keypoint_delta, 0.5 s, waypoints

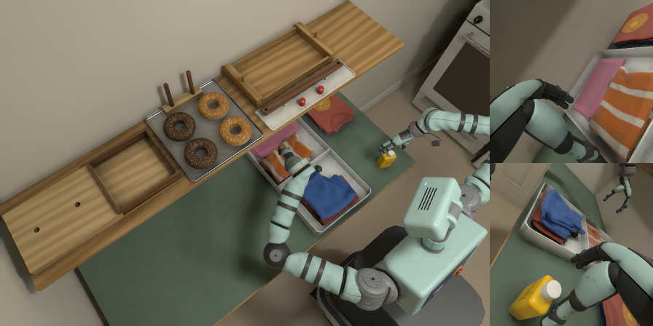R 596 1335 729, -3 100 -1, -98 -4 -21, 81, tips 12 -9 104, 18 87 105, 4 87 105. L 152 1285 650, -6 99 12, 34 13 -93, 70, tips 13 2 104, 18 -81 106, 4 -80 106. Base. Camera 1473, -1 89 45, 100 1 0

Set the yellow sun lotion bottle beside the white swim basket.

R502541499497499499507500499t500504501i500495501m500498500 L500500500501501496498500504t500499500i500500500m500500500
